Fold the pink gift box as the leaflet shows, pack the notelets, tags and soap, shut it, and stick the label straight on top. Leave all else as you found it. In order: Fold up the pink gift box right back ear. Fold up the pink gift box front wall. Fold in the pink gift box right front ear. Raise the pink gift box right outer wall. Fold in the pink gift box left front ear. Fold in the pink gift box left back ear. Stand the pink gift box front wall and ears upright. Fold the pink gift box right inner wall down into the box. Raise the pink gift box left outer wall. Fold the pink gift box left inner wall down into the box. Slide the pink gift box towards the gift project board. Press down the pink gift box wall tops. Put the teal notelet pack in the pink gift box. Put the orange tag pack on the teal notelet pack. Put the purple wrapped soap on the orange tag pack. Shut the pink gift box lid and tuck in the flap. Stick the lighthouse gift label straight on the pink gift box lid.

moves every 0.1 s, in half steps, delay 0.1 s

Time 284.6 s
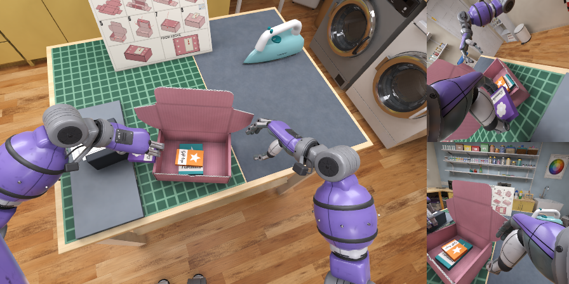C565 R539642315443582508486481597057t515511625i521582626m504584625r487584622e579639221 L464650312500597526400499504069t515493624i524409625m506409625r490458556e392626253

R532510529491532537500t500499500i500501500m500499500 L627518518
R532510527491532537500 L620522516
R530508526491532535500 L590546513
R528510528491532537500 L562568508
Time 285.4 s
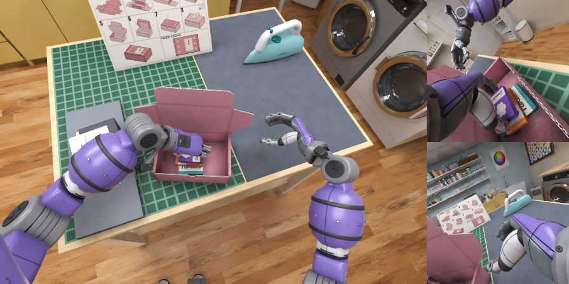C565 R549645330415547526529499596058t515510625i521583626m504583625r487584622e569647224 L492667316501597526400499504069t515493624i524409625m506409625r490458556e414631259

R478514592502472515500 L498516500
R475514591503468513500 L500514500
R482506563502476509500 L498514500
R490502530501488502500
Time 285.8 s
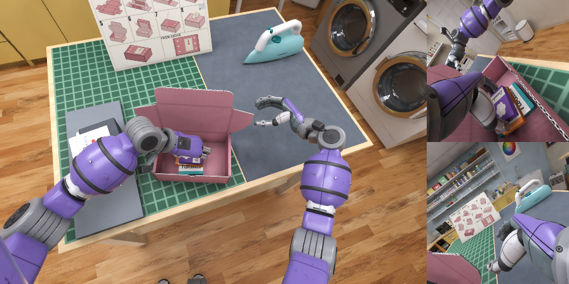C565 R544647346407537508509500600058t515510625i521583626m504583625r487584622e563638248 L492668316501596527400500504069t514493624i523409625m506409625r490458556e414632258

hold
hold
hold
hold
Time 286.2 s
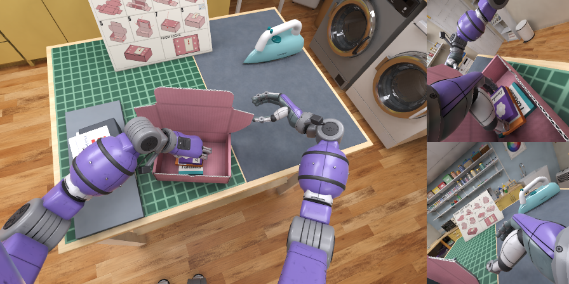C565 R544647347408538507508500600058t515510625i521583626m504583625r487584622e563637250 L492668316501596527400500504069t514493624i523409625m506409625r490458556e414632258

R479500501
R459500500
R454502492
R471500484
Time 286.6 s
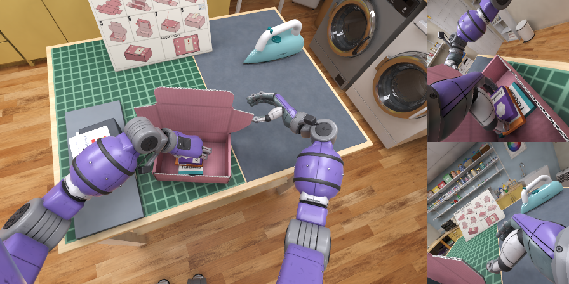C565 R537647346408538507508500600058t515510625i521583626m504583625r487584622e561640247 L492668316501596527400500504069t514493624i523409625m506409625r490458556e414632258

R489502479500502502500
R500500477500504502500
R503502474500508500500
R501500471500512500500
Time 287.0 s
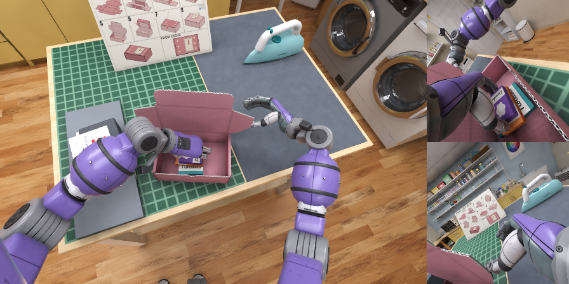C565 R536647341408538510511500599057t515511625i521583626m504583625r487584622e562644241 L492668316501596527400500504069t514493624i523409625m506409625r490458556e414632258

R498500468500512500500
R493500469500512500500t500499500
R489502470500512502500
R484502473500512502500t501498500
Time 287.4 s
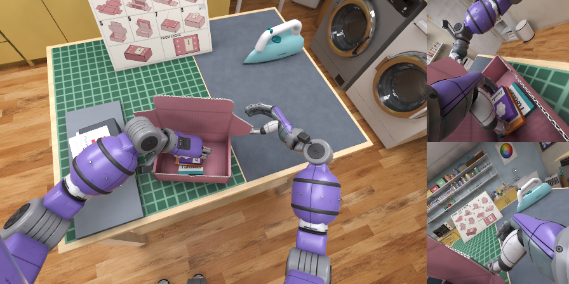C565 R536647335409538519520500598056t514513624i521583626m504583625r487584622e563649231 L492668316501596527400500504069t514493624i523409625m506409625r490458556e414632258

R478502474500512500500t501497500e488522460
R474500475500510500500t501495500
R464500480500504500500t502495500
R456502487500496500500t503494500
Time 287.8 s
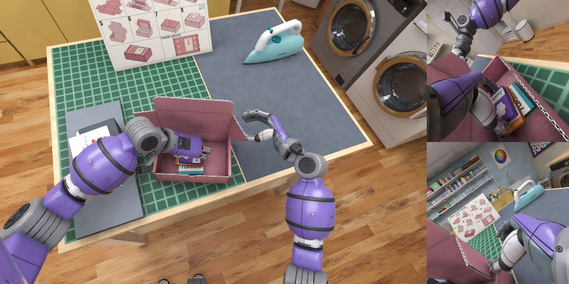C565 R531647330411538525527500596055t513513624i521583626m504583625r487584622e561653224 L492668316501596527400500504069t514493624i523409625m506409625r490458556e414632258

R452502496500490502500t503493500
R450502504500486502500
R450500516500482500500t503495500
R450500524500478500500t502497500
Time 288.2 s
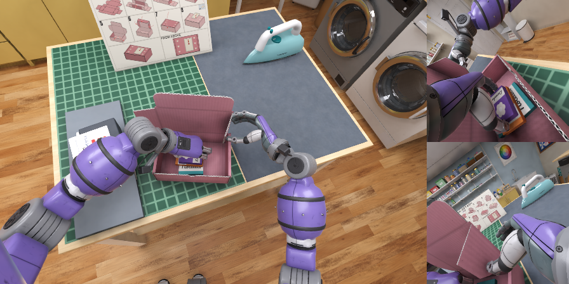C565 R521647330409537516518500598061t515507624i521583626m504583625r487584622e559653227 L492668316501596527400500504069t514493624i523409625m506409625r490458556e414632258

R455500532500478500500t502499500
R460500535500480500500t501500500
R472500538t501502500
R479500540500496500500t501503500
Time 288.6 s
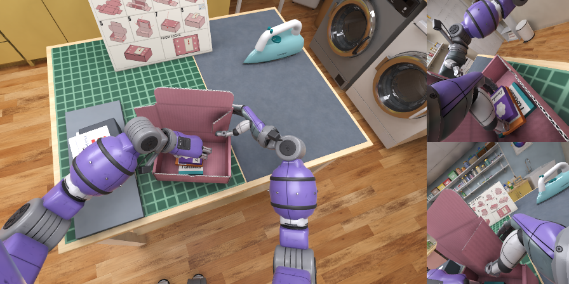C565 R513647335407537504504500600063t516505624i521583626m504583625r487584622e557651236 L492668316501596527400500504069t514493624i523409625m506409625r490458556e414632258

R490502539t501504500
R497502536t500505500
R501500529t500505501
R500500523t500506501
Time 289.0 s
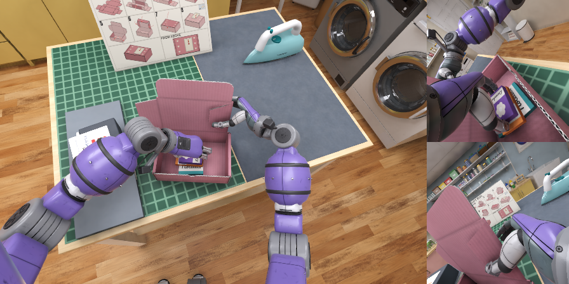C565 R511647343407537503503500600062t516506624i521583626m504583625r487584622e554648244 L492668316501596527400500504069t514493624i523409625m506409625r490458556e414632258

R500500515t500507501
R500502508t500508500
R500502506t500508500
R500502500t500509500 Lt504468495i500516500m499516498r500499499
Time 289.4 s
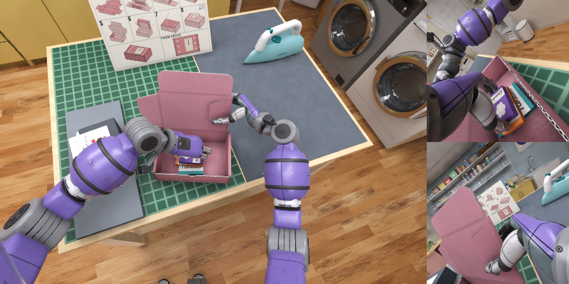C565 R512647345407537503504500600061t515507625i521583626m504583625r487584622e553647246 L492668316501596527400500504069t514493624i523409625m506409625r490458556e414632258

R499502481
R502502459t500509499
R516502444500506500500
R534502439500512500500
